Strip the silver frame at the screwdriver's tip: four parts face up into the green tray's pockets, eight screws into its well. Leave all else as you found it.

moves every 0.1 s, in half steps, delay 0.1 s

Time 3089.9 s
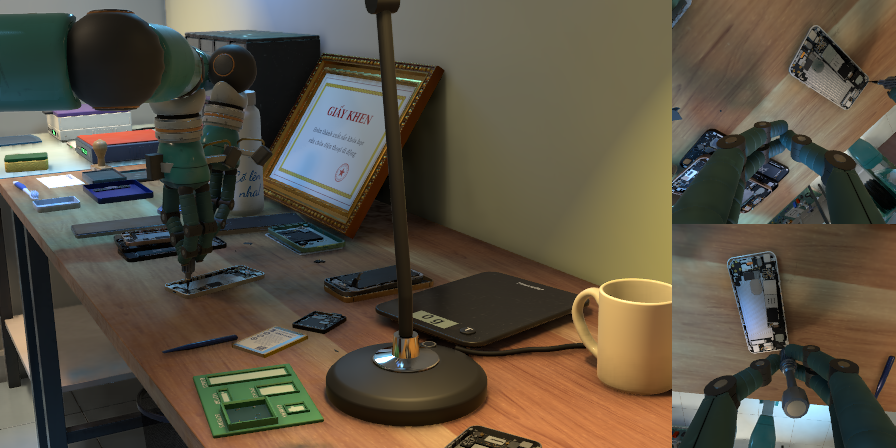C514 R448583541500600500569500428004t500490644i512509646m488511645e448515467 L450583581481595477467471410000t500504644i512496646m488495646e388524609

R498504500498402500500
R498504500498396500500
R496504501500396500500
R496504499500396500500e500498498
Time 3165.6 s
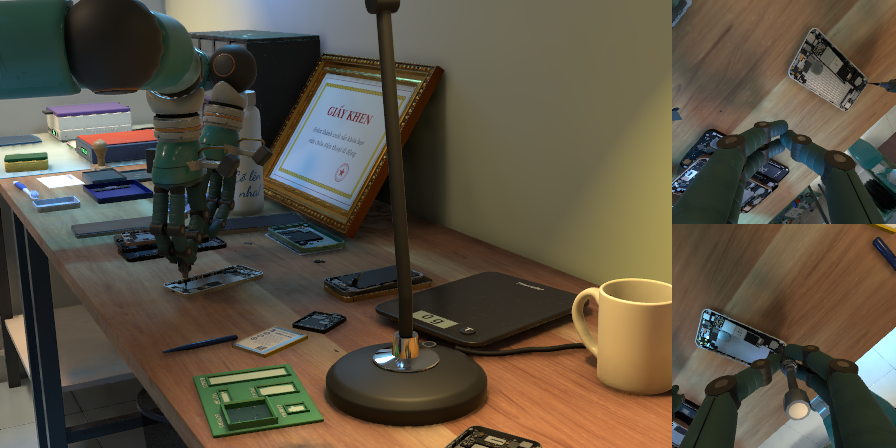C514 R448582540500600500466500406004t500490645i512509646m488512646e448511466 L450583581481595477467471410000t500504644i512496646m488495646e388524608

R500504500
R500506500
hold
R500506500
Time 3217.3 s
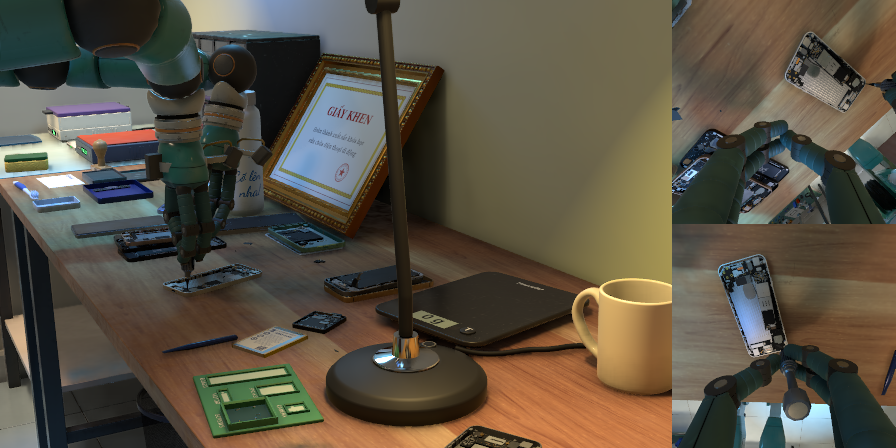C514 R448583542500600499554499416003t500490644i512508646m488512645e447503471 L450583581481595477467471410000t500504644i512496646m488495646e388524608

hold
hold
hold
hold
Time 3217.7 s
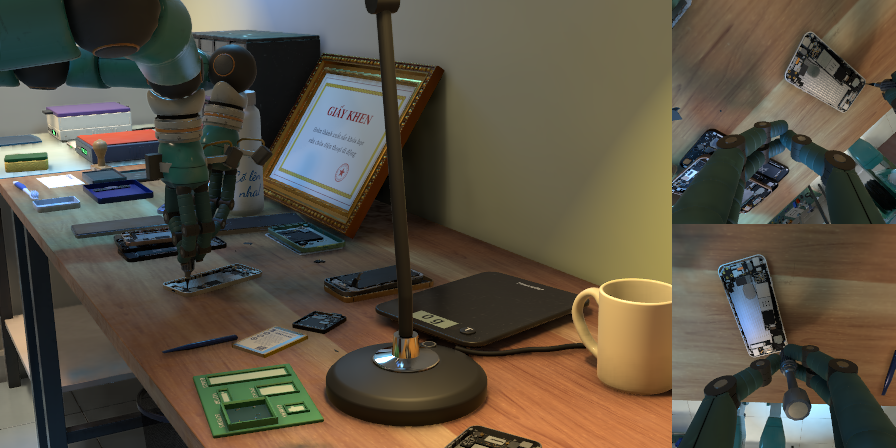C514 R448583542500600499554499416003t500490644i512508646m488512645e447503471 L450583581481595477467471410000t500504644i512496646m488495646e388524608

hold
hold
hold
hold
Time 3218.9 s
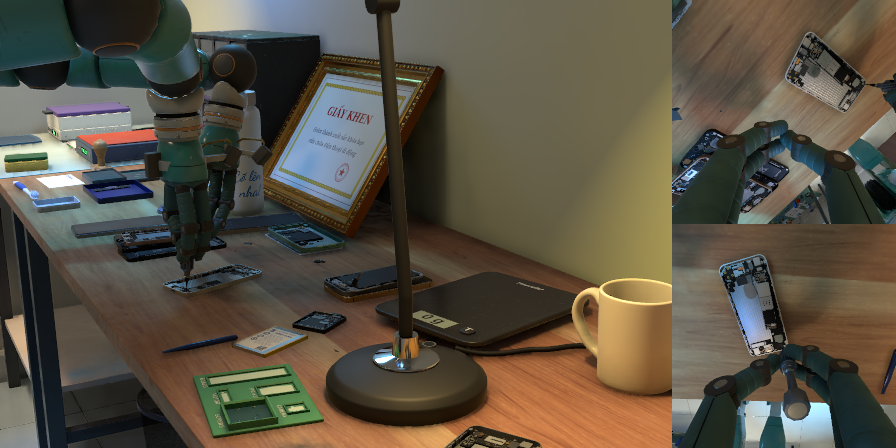C514 R447583542500600499554499416004t500489645i512509646m488512645e447503471 L450583581481595477467471410000t500504644i512496646m488495646e388524608

hold
R500504500t500515493i500493497
Rt500517492i500491496m500482492
Rt500519490i500490495m500481491
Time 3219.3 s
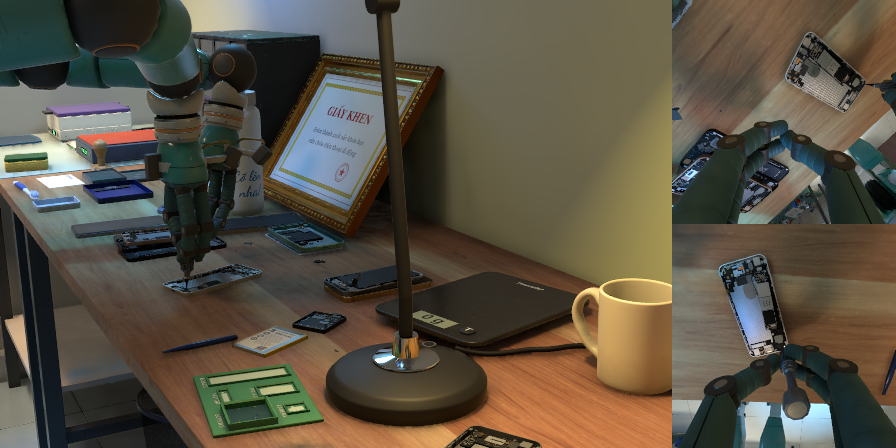C514 R447583542500600499554499416004t500489645i512508646m488512645e447503471 L450583581481595477467471410000t500504644i512496646m488495646e388524608

Rt500520489i500489495m500480490
hold
Rt500520490
R500500500
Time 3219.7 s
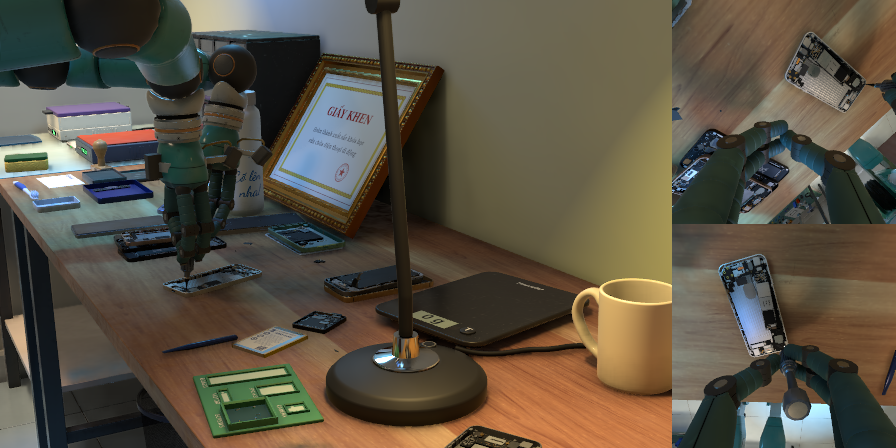C514 R447583542500600499554499416003t500490644i512508646m488512645e447503471 L450583581481595477467471410000t500504644i512496646m488495646e388524608

R500496500
hold
Rt500515493i500494498m500484493
R500500498t500513494i500495498
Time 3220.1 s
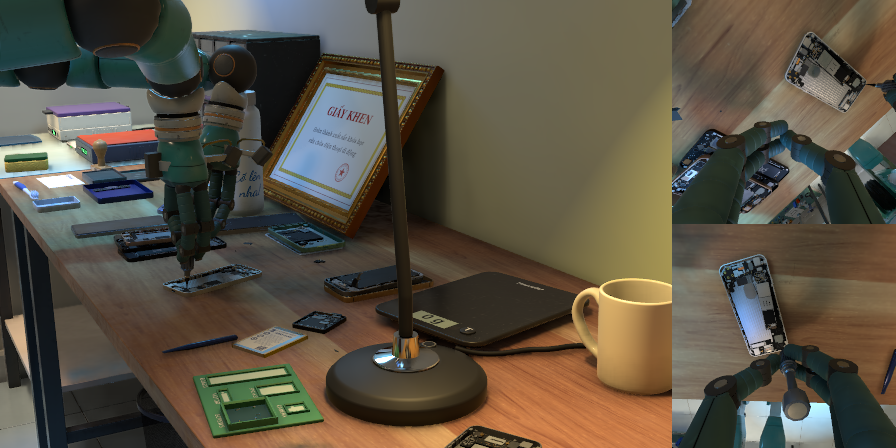C514 R447583542500600499554499416003t500490645i512508646m488512645e447503471 L450583581480595477467471410000t500504644i512496646m488495646e388524608

R500502498
R500504500
R500504500
R500504500
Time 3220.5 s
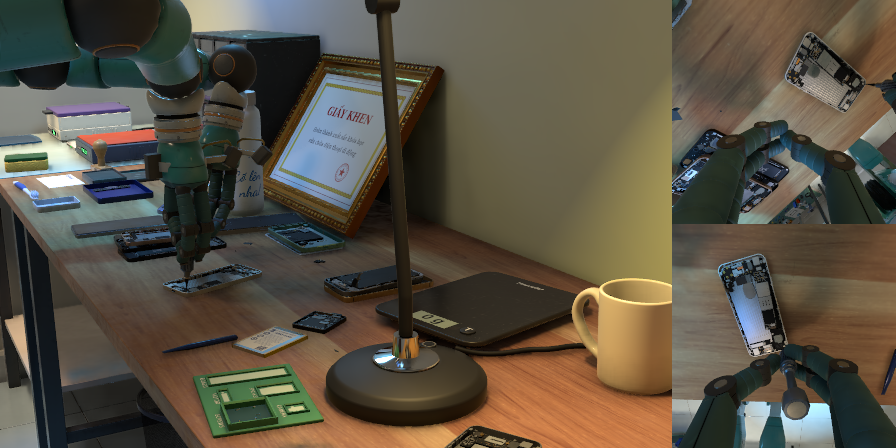C514 R447583542500600499554499416004t500489645i512509646m488512645e447503471 L450583581481595477467471410000t500504644i512496646m488495646e388524608

R500506500t500515493i500493497
Rt500517491i500491496m500482492
Rt500519490i500490495m500481491
Rt500520489i500489495m500480490
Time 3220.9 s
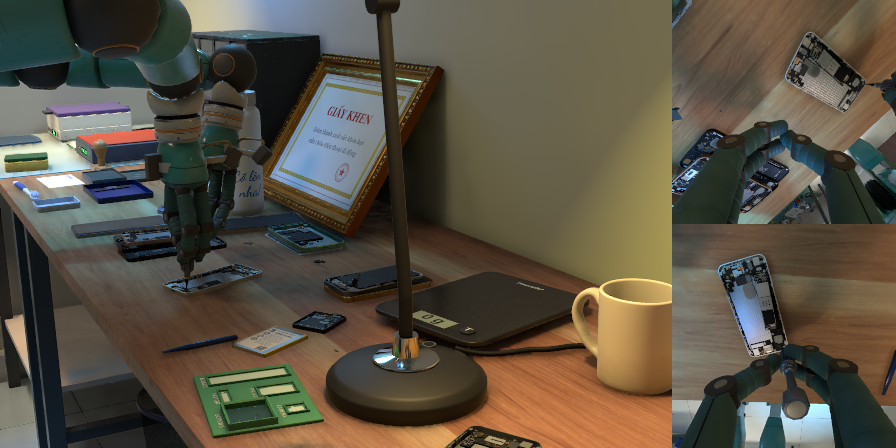C514 R447583542500600499554499416003t500490644i512508646m488512645e447503471 L450583581481595477467471410000t500504644i512496646m488495646e388524608

hold
hold
hold
hold
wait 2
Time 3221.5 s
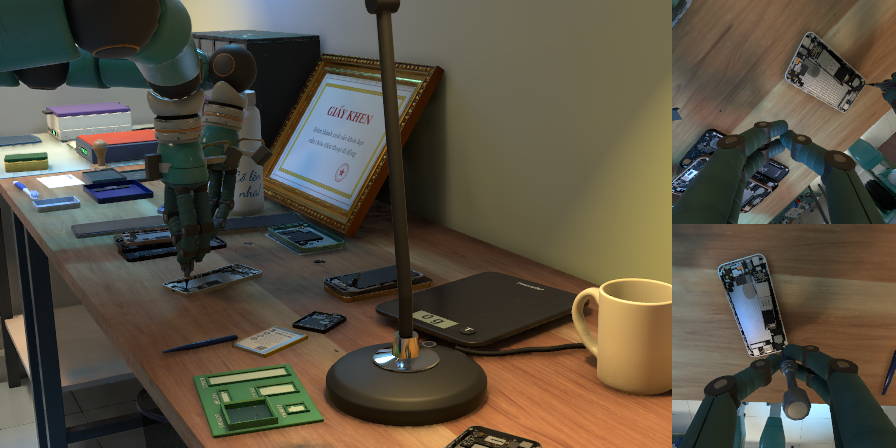C514 R447583542500600499554499416003t500490644i512508646m488512645e447503471 L450583581481595477467471410000t500504644i512496646m488495646e388524608

hold
hold
hold
R498504500500470500500
R498504502500436500500
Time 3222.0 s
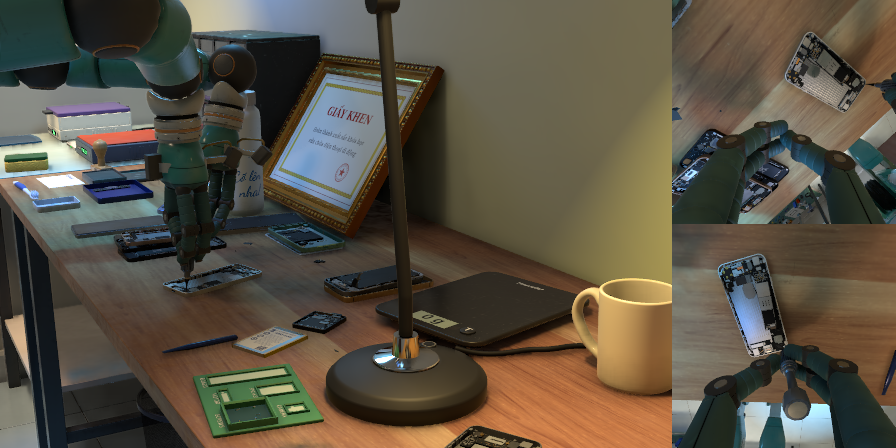C514 R447583542500600499556499417003t500490644i512508646m488512645e447503471 L450583581481595477467471410000t500504644i512496646m488495646e388524608

R496504503500412502500e500502502
R496504503500398502500
R496504501500392500500
R496504501500390500500
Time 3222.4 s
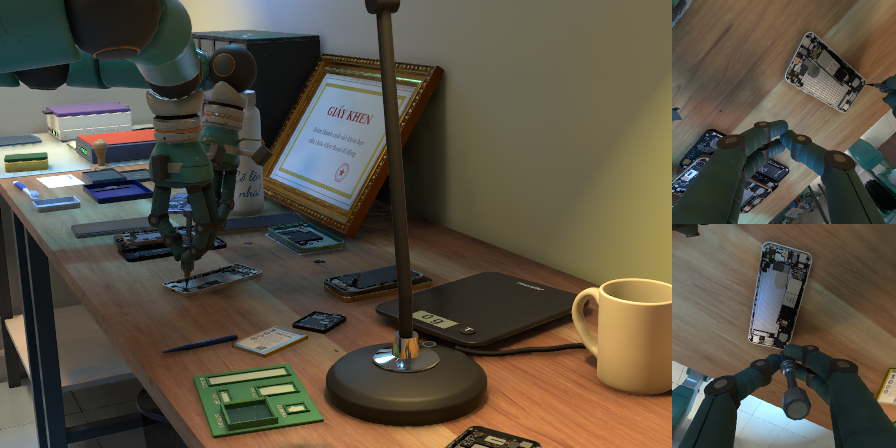C514 R447583543500600500595500468003t500490644i512508646m488512645e447504471 L450583581481595477467471410000t500504644i512496646m488495646e388524608

R496504499500390500500e500500502
R496504499500390500500
R495504497498390500500
R497504496498390500500
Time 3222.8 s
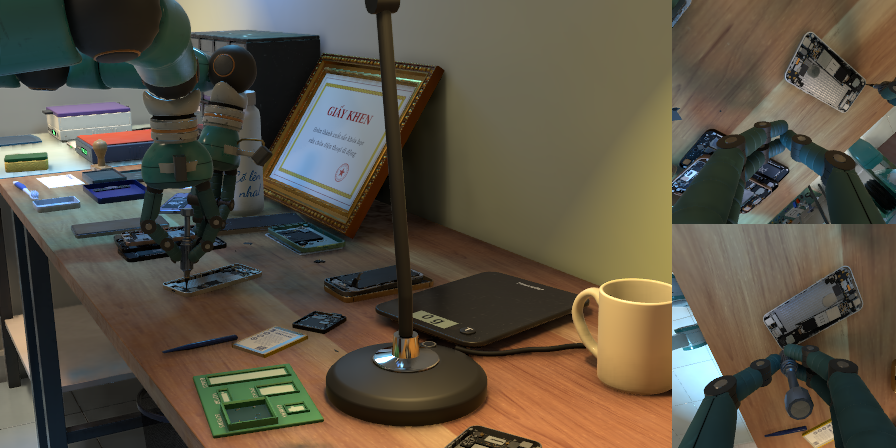C514 R446583543500600500593500537003t500490644i512508646m488512645e447504471 L450583581480595477467471410000t500504644i512496646m488495646e388524608

R497504496500390500500e501506494
R497504494500390500500
R499504494498390500500e500500498
R499504496498398500500
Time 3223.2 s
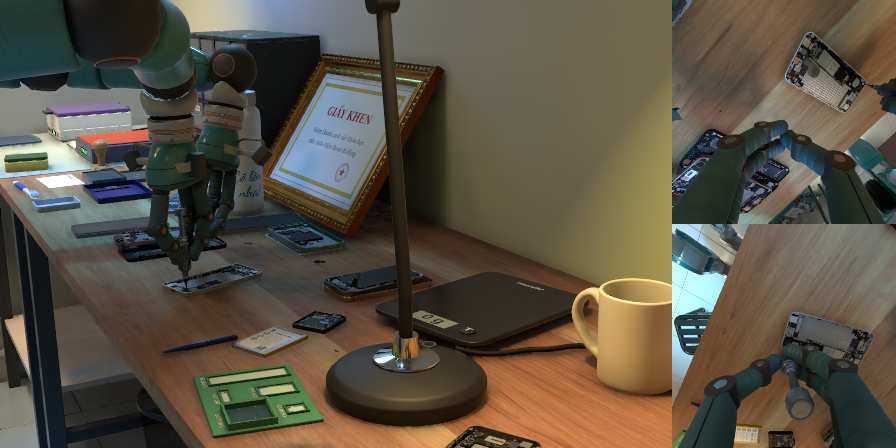C514 R445583542500600500529500596003t500490644i512508646m488512645e447506470 L450583581481595477467471410000t500504644i512496646m488495646e388524608

R500504498500436502500
R500504498500476502500
hold
hold
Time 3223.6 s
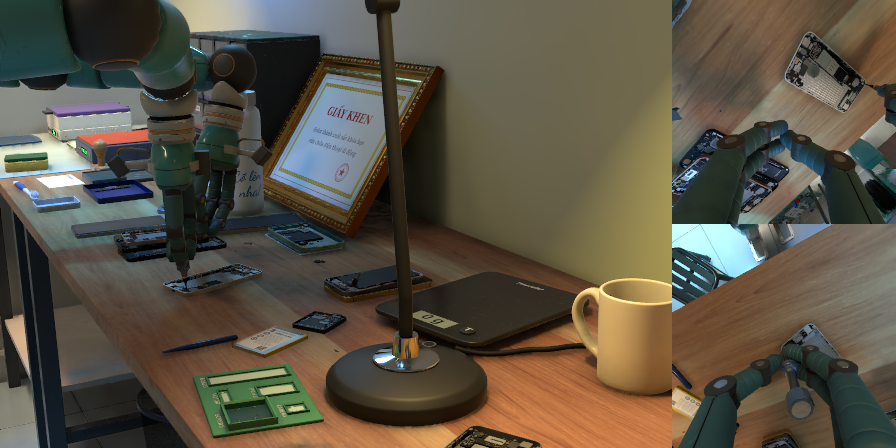C514 R445583541500600500491500600003t500490644i512508646m488512645e447506469 L450583581480595477467471410000t500504644i512496646m488495646e388524608

hold
R500504498500468500500
R501504496500434500500
R501504496498412500500e500500500
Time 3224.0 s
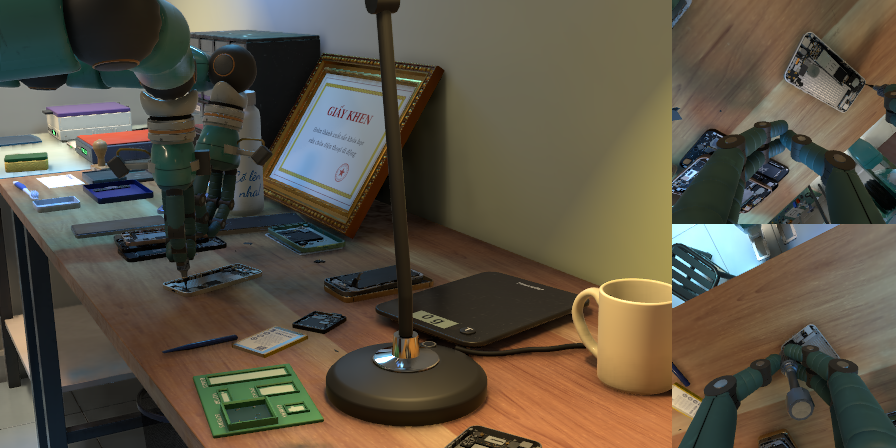C514 R445583541500600500475500597003t500490644i512508646m488512645e447506469 L450583581481595477467471410000t500504644i512496646m488495646e388524608

R501504496498398500500
R504504497500390500500
R504504497500390500500e501506494
R504504497500390500500
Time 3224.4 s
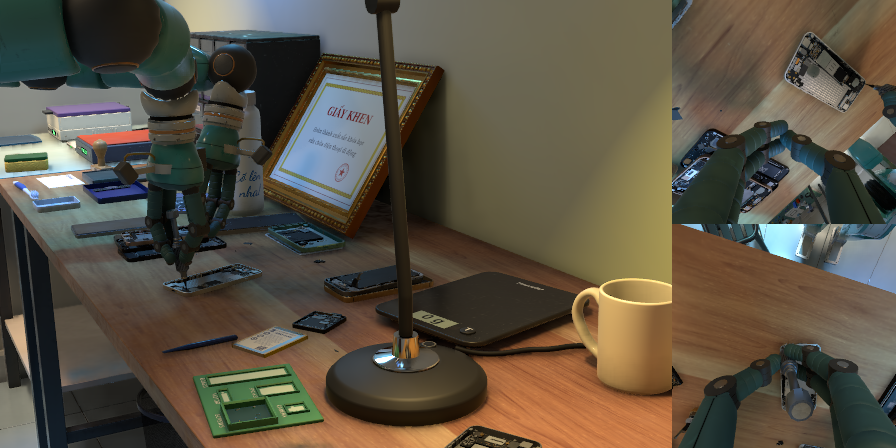C514 R446584540500600500416500554003t500490644i512508646m488512645e447507468 L450583581481595477467471410000t500504644i512496646m488495646e388524608

R504500499500390500500e500500500
R504498501500390500500
R504498501500390500500
R502500502498390500500e501502504
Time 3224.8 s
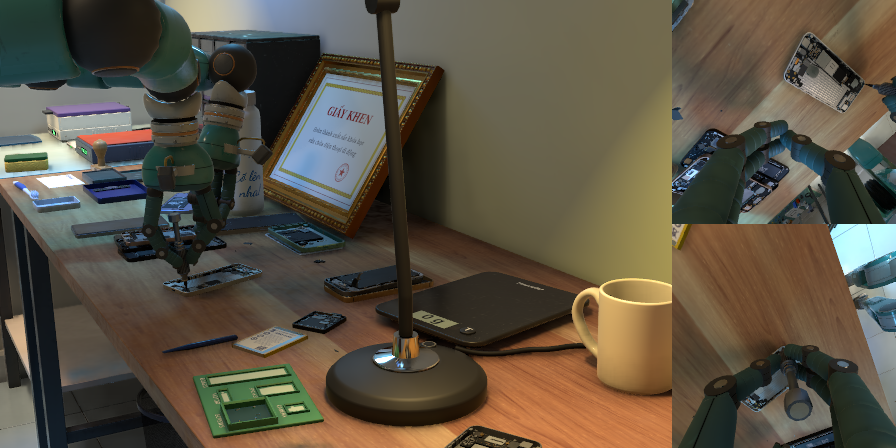C514 R447584540500600500403500476003t500490644i512508646m488512645e447508468 L450582581481595477467471410000t500504644i512496646m488495646e388524608

R503500504498390500500
R503500504500390500500
R503500504500398500500e500500500
R502500500500436500500
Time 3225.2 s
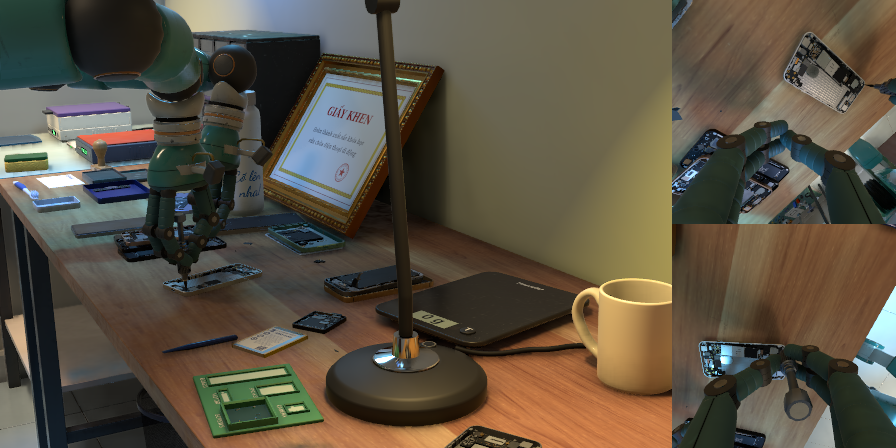C514 R447584541500600500449500414003t500490644i512508646m488512645e447508469 L450583581481595477467471410000t500504644i512496646m488495646e388524609

R500500500500476500500
R500500500t500517492i500491497m500481492
Rt500513494i500495498m500484493
hold
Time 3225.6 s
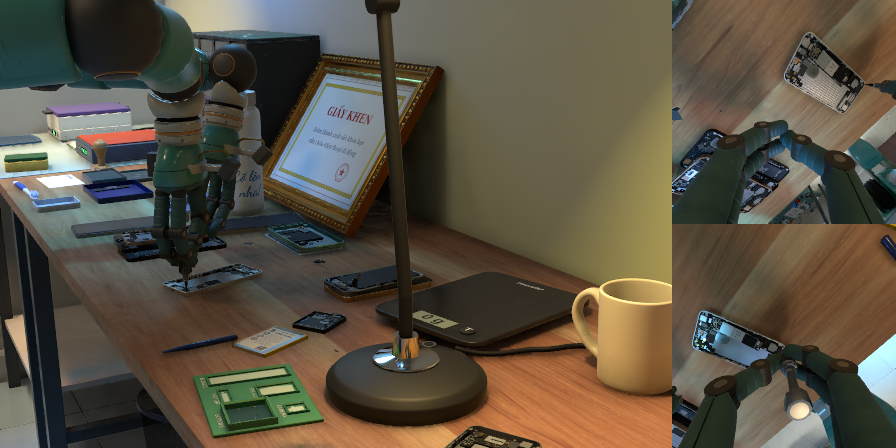C514 R448584541500600500467500406004t500490644i512508646m488512645e447508469 L450583581481595477467471410000t500504644i512496646m488495646e388524609

R500494500
R500490500i500494497m500484493
hold
hold
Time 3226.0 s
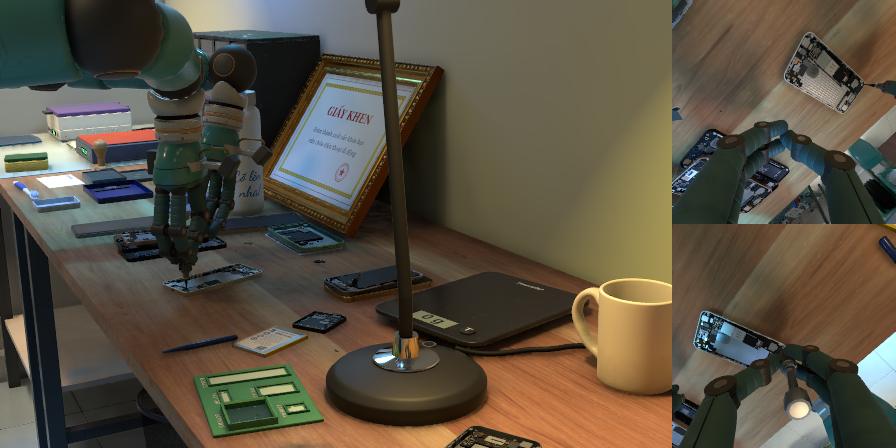C514 R448583541500600500467500406004t500489645i512509646m488512645e447508469 L450583581481595477467471410000t500504644i512496646m488495646e388524609

R498500502
hold
R498502502
hold
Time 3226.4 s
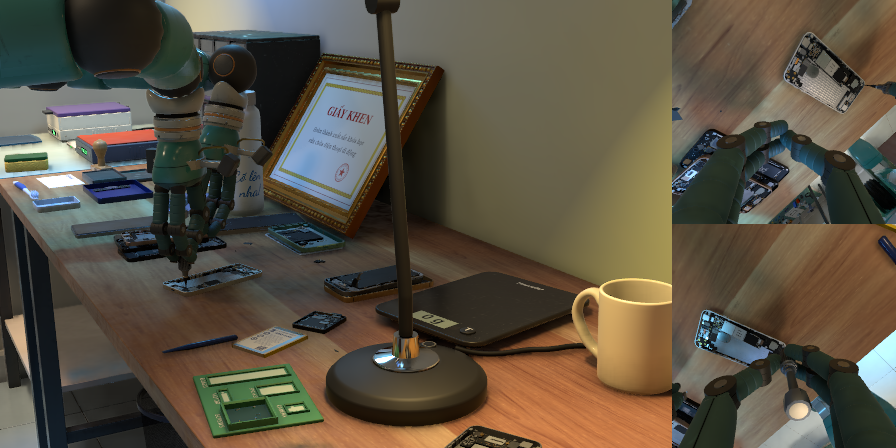C514 R447583541500600500467500406004t500489645i512509646m488512645e447508469 L450583581481595477467471410000t500504644i512496646m488495646e388524609

R500504500
R500504500
R500504500
R500506500
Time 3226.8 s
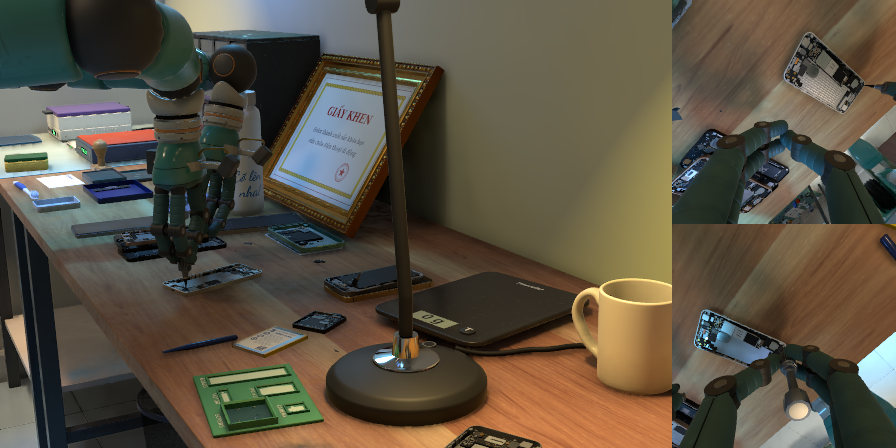C514 R447583542500600500467500406004t500490645i512509646m488512645e447508469 L450583581481595477467471410000t500504644i512496646m488495646e388524609

Rt500516492i500492497m500482492
Rt500518491i500491496m500481491
Rt500520489i500489495m500479490
Rt500520490
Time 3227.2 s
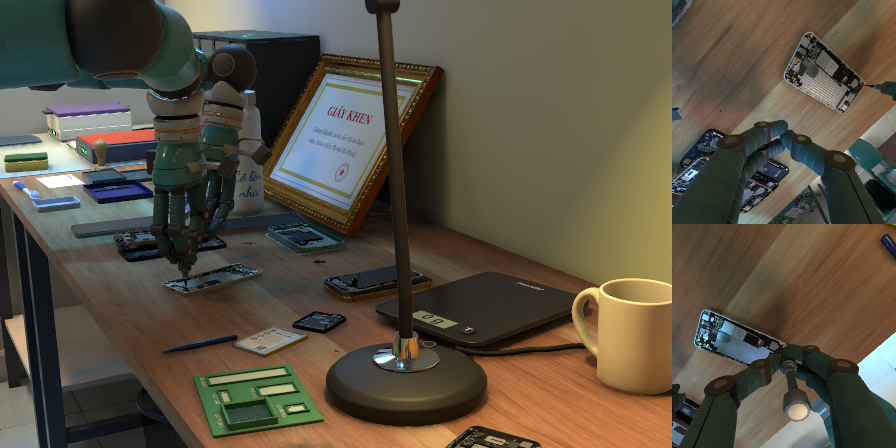C514 R447583542500600500467500406004t500490644i512509646m488512645e447508469 L450583581481595477467471410000t500504644i512496646m488495646e388524609

Ri500489496
hold
hold
R500500500
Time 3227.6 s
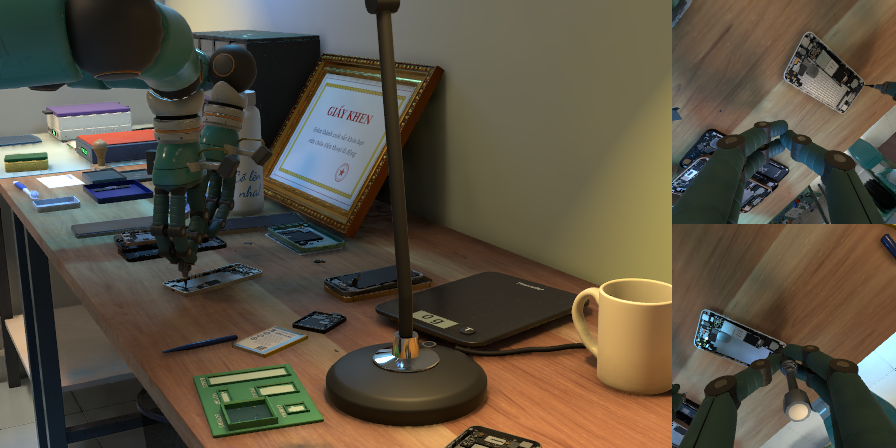C514 R447583542500600500467500406003t500490644i512508646m488512645e447508469 L450583581481595477467471410000t500504644i512496646m488495646e388524609

R500496500
hold
R500498502t500514493i500494497m500483492
Rt500513494i500495498m500484493
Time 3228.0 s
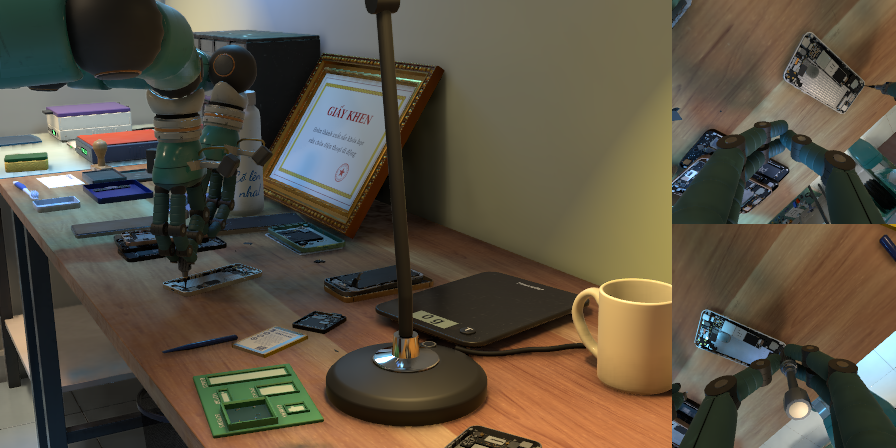C514 R447583542500600500467500406004t500490645i512509646m488512645e447508469 L450583581481595477467471410000t500504644i512496646m488495646e388524609

R500502500
R500504500
R500504500
R500504500
R500506500t500515493i500493497m500483493
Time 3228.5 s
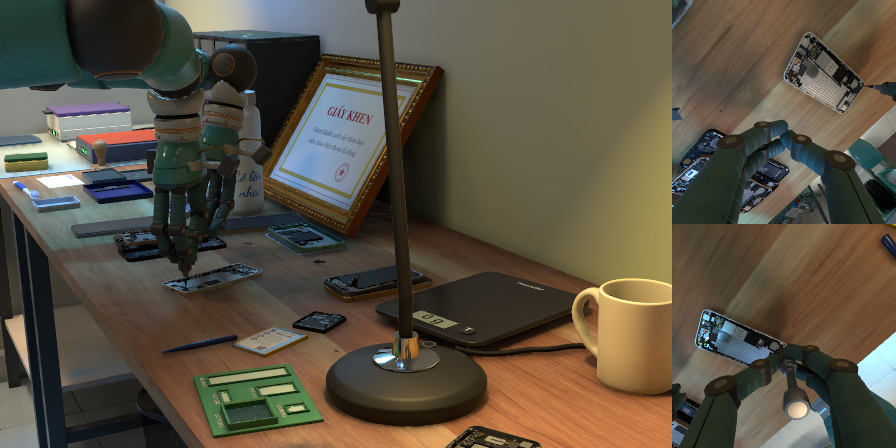C514 R447583542500600500467500406004t500489645i512509646m488512645e447508469 L450583581481595477467471410000t500504644i512496646m488495646e388524609

Rt500517491i500491496m500482491
Rt500519490i500490496m500480491
Rt500520489i500489495m500479490
hold
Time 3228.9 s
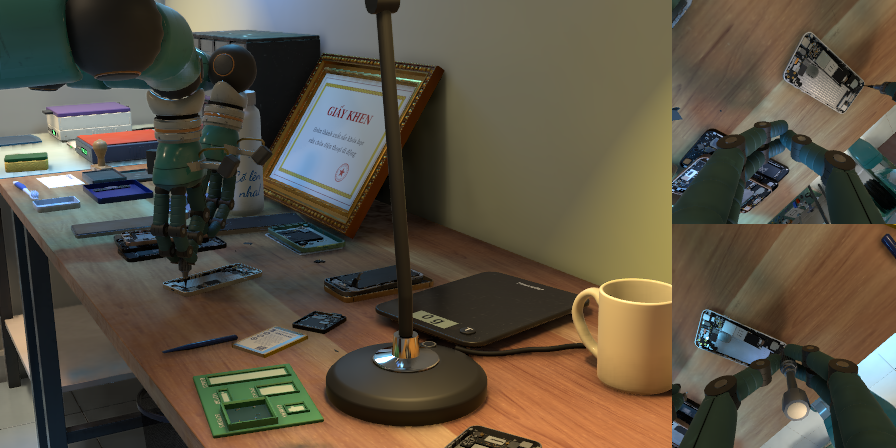C514 R447583542500600500467500406003t500490644i512508646m488512645e447508469 L450583581481595477467471410000t500504644i512496646m488495646e388524609

hold
R500500500
R500496500
R500496500
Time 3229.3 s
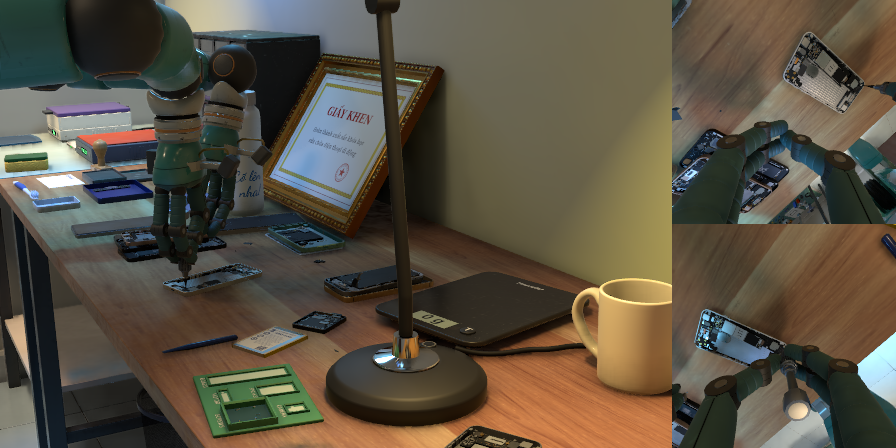C514 R447583542500600500467499406003t500490644i512508646m488512645e447508469 L450583581480595477467471410000t500504644i512496646m488495646e388524609

Rt500514493i500494497m500483492
R498500500t500513494i500495498m500484493
R498502500
R500504500i500494498
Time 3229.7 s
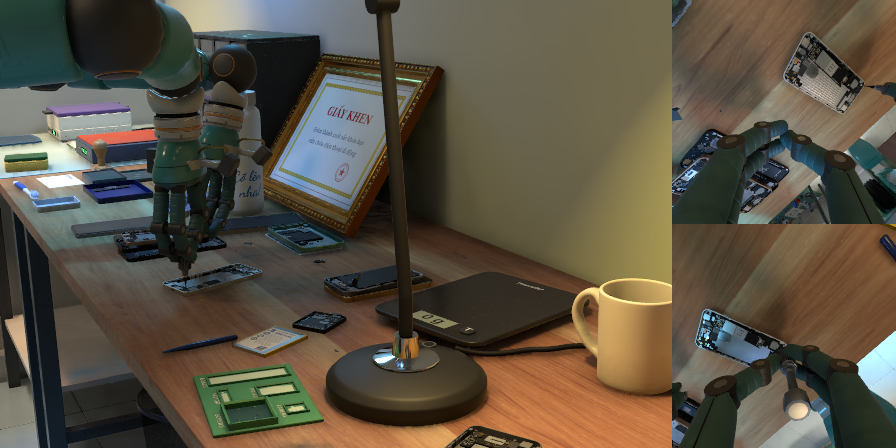C514 R447583542500600500467500406004t500489645i512509646m488512645e447508469 L450583581481595477467471410000t500504644i512496646m488495646e388524609

R500504500
R500504500
R500506500
Rt500515493i500493497
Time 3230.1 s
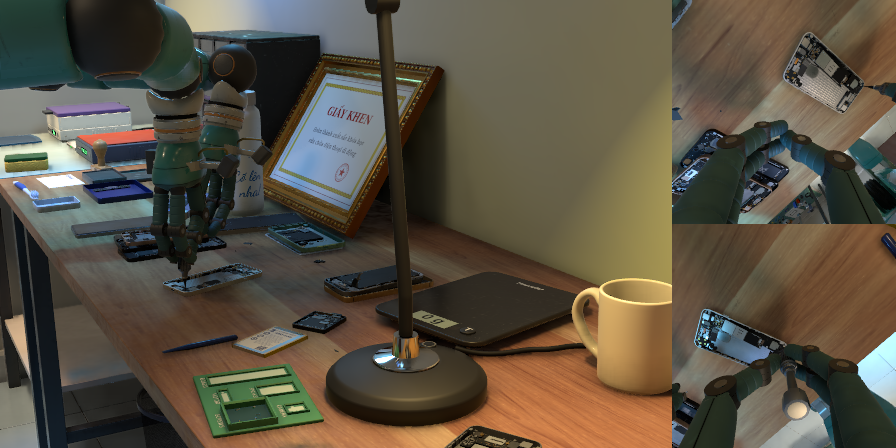C514 R447583542500600500467500406004t500489645i512509646m488512645e447508469 L450583581481595477467471410000t500504644i512496646m488495646e388524609

Rt500517492i500491497m500482492
Rt500519490i500490496m500480491
Rt500520489i500489495m500479490
Rt500518491i500491496m500481491
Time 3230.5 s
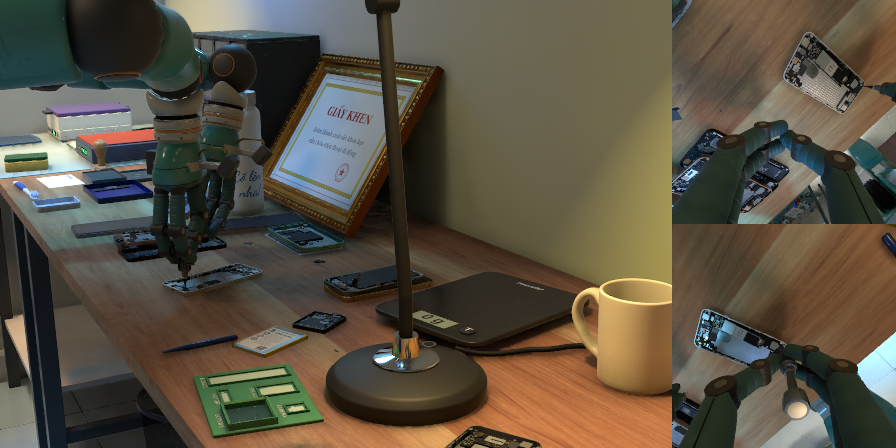C514 R447583542500600500467500406004t500490645i512508646m488512645e447509469 L450583581481595477467471410000t500504644i512496646m488495646e388524609

Ri500490496m500480491
Rt500520489i500489495m500479490
hold
hold
hold
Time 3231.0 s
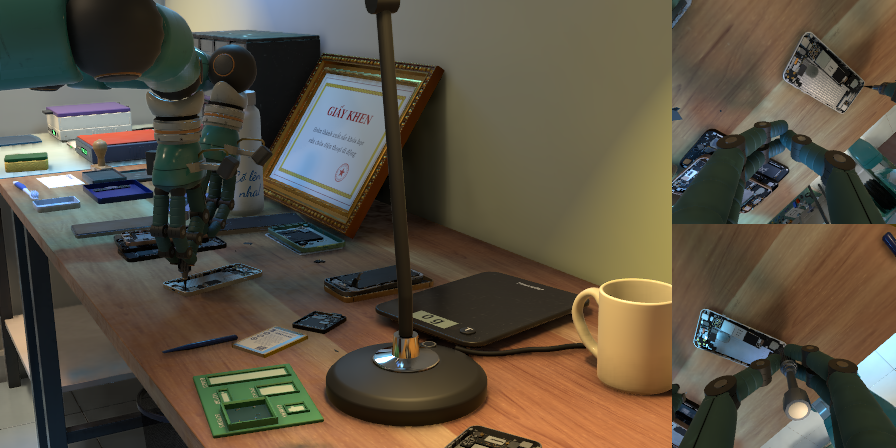C514 R447583542500600500467500406003t500490644i512508646m488512645e447509469 L450583581481595477467471410000t500504644i512496646m488495646e388524609

R500500500
R500498500
R500496500
R500494500t500514494i500494498m500484493
R500492500t500513494i500495498
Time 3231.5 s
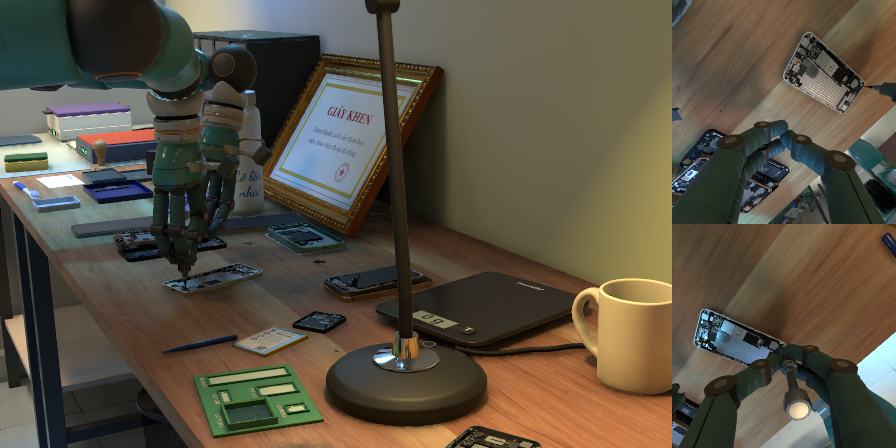C514 R447583542500600500467500406003t500490644i512508646m488512645e447508469 L450583581481595477467471410000t500504644i512496646m488495646e388524609

R500488500
R500486500500510500500
R500490498500546500500e498486500
R499496496500582500500
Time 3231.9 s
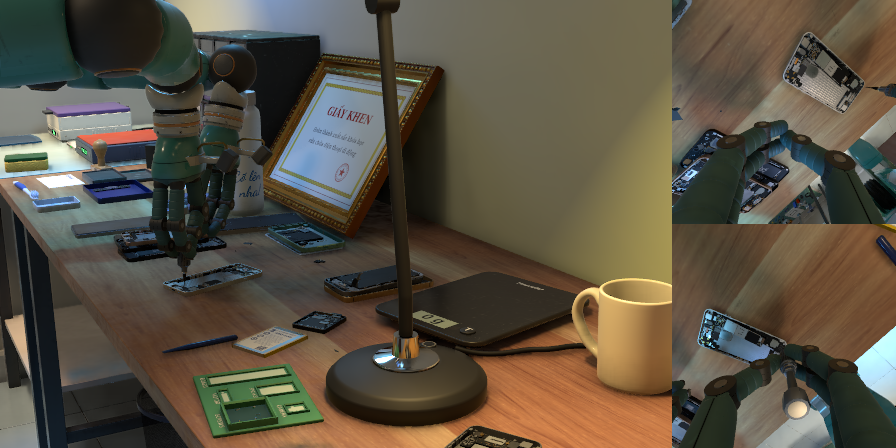C514 R447581542500600500460500408004t500489645i512508646m488512645e447507469 L450583581481595477467471410000t500504644i512496646m488495646e388524608

R498500498500600500500
R495504497500604500500t500516492i500492496m500483492
R498500498500604500500t500518491i500490496m500481492e500494498
R498500498500602500500t500520489i500489495m500480490
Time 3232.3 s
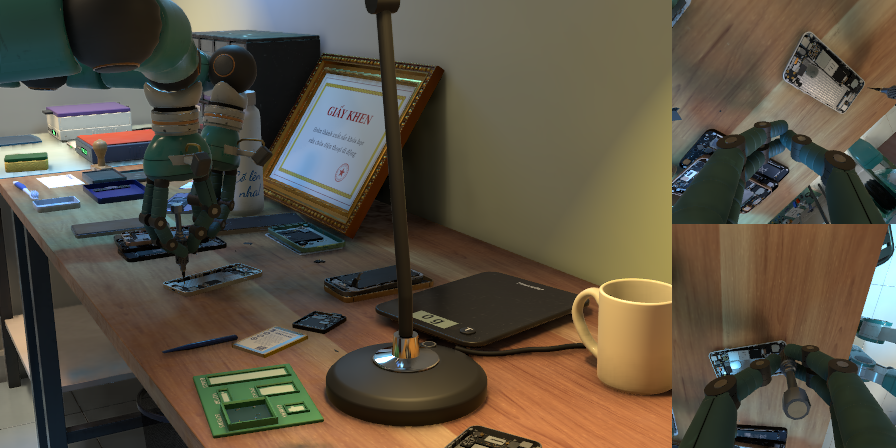C514 R447581541500600500409500458004t500489645i512508646m488512645e447506468 L450583581480595477467471410000t500504644i512496646m488495646e388524608

R496500501500602500500
R496498501500604500500e500496500
R496500501500604500500
R496500503500604500500e499490504
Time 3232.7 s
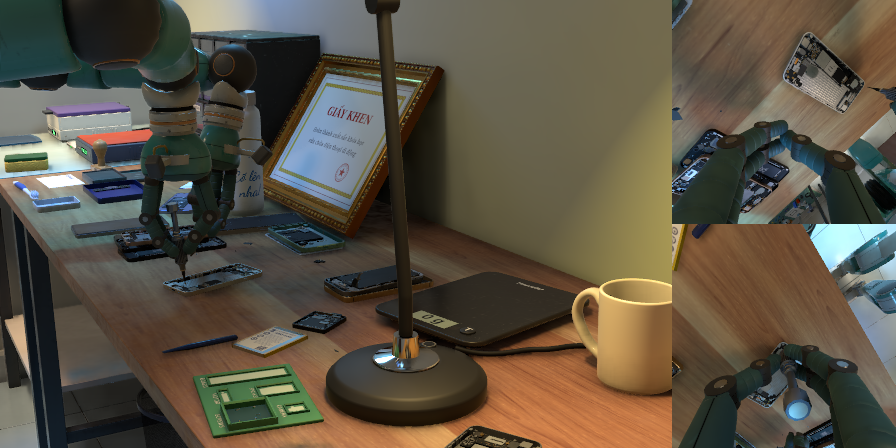C514 R446581541500600500403500523003t500490644i512508646m488512645e447505469 L450583581481595477467471410000t500504644i512496646m488495646e388524609

R496498503500604500500
R496500503500602500500
R498502502500602500500
R499500504500604500500e499492506
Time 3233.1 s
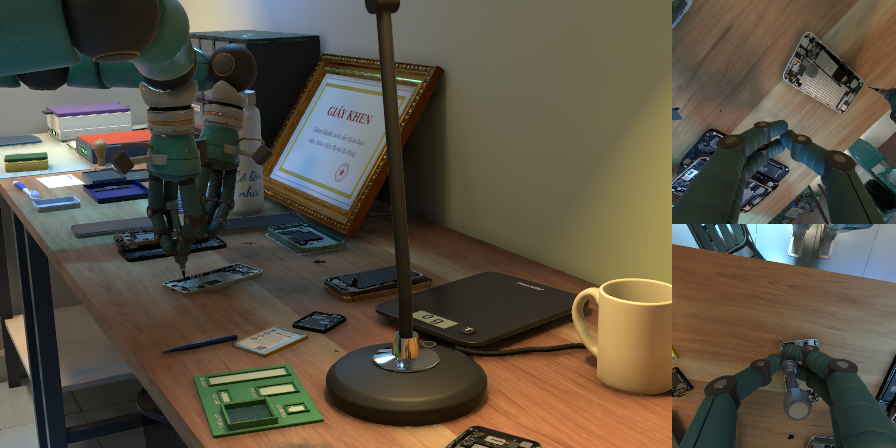C514 R445581542500600500453500588003t500490644i512508646m488512645e447504470 L450583581480595477467471410000t500504644i512496646m488495646e388524608

R499500504500604500500
R501498504500594500500
R502500502500558500500
hold
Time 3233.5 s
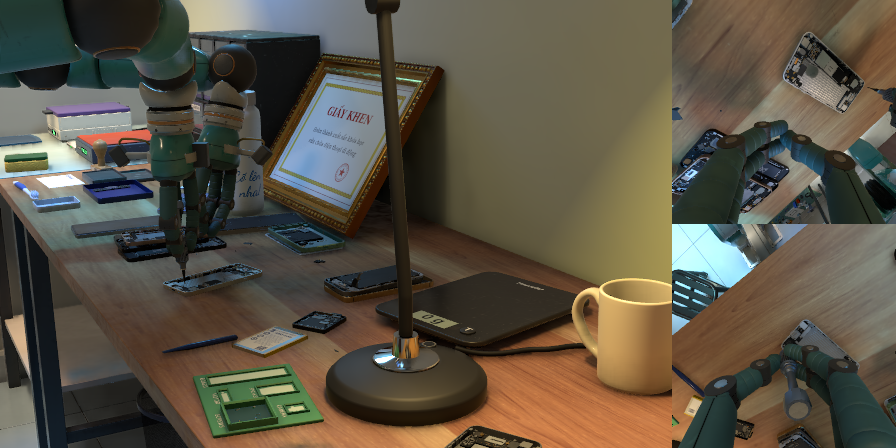C514 R445581542499600499515501599003t500490644i512508646m488512645e447503470 L450583581481595477467471410000t500504644i512496646m488495646e388524608

R500500500t500517492i500492497m500482492
Rt500513494i500495498m500484493
R500500500500510498500
R500500502500548498500
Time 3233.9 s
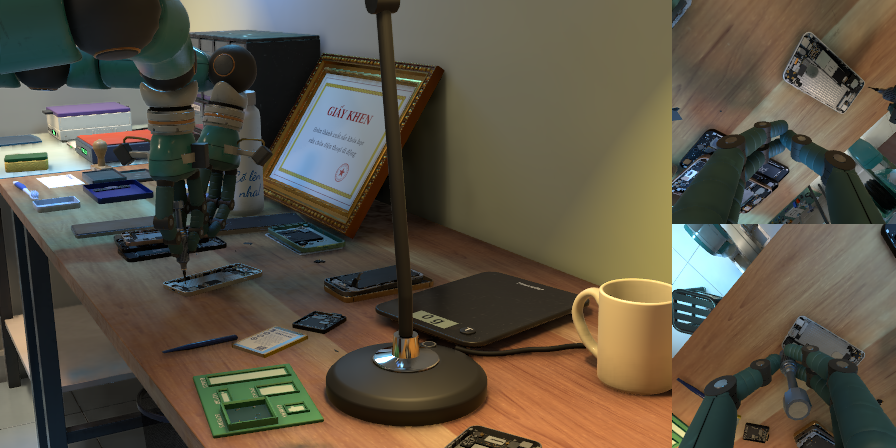C514 R445581543499600500525501597004t500489645i512508646m488512645e447503471 L450583581481595477467471410000t500504644i512496646m488495646e388524608

R501500504500584500500i500494497e499490504
R503498504502602500500
R503498504502606500500t500516492i500492496m500483492
R504500501500606500500t500518491i500491496m500481491
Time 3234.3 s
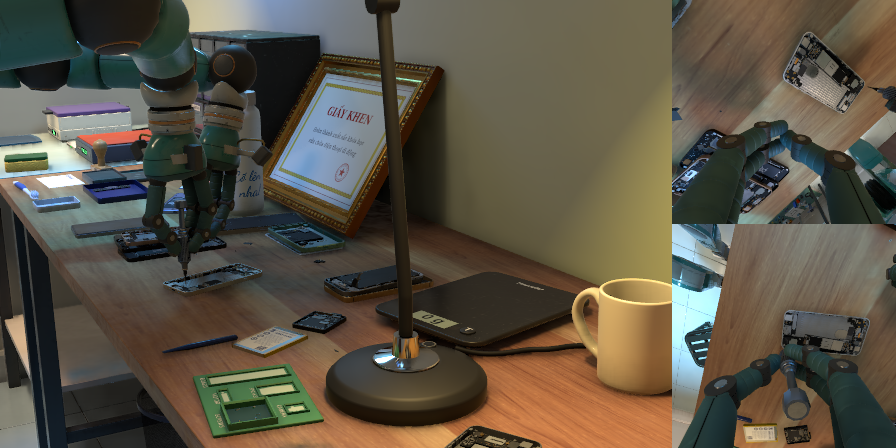C514 R446581543500600500576500565004t500489645i512508646m488512645e447502471 L450583581481595477467471410000t500504644i512496646m488495646e388524609

R504500501500604500500t500520489i500489495m500480490e499492504
R504500499500606500500
R502498500502606500500
R504500499500606500500e498492502
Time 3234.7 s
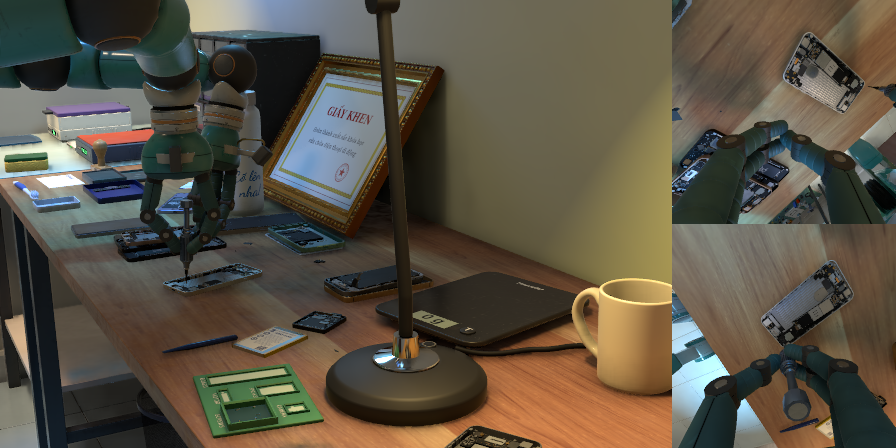C514 R446580543500600500600500503003t500490644i512508646m488512645e446501472 L450583581481595477467471410000t500504644i512496646m488495646e388524609

R504500499500606500500
R504500499500604500500
R502504498500594500500
R502506498500558500500
